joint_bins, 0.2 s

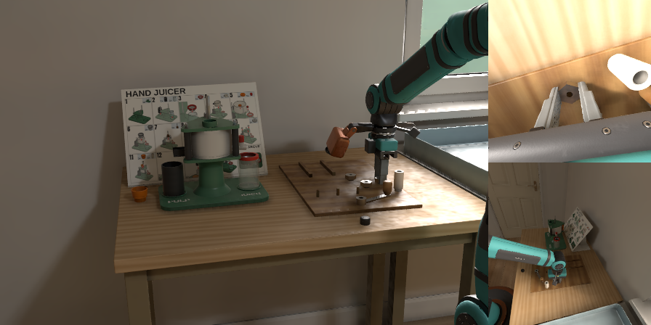R joints 3 -3 122 0 61 -82, 582 -26 26, 0 0 -100, -98 19 0, 27. Camera -672 712 505, 92 -25 -29, -27 -96 -3

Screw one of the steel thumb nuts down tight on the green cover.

128 128 127 128 129 128 45
